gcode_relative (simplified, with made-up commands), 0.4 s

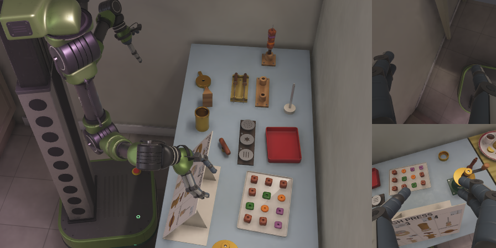R 445 -501 1056, 64 -30 -71, -42 -91 0, 82, tips 0 -50 146, 12 49 147, -12 49 147. L 229 384 884, 38 30 -87, 8 -95 -29, 126, tips 0 75 145, 12 -74 147, -12 -74 147. Base. Camera 338 -1394 2409, 3 64 -76, 100 -9 -3

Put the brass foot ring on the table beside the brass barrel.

T1 G91 G1 X0.8 Y-1.0 Z-0.8 A0.1 B0.1 C0.0 S81.8
T2 G91 G1 X0.7 Y-0.9 Z0.2
M100 (base) 71.2 -88.5 2.9
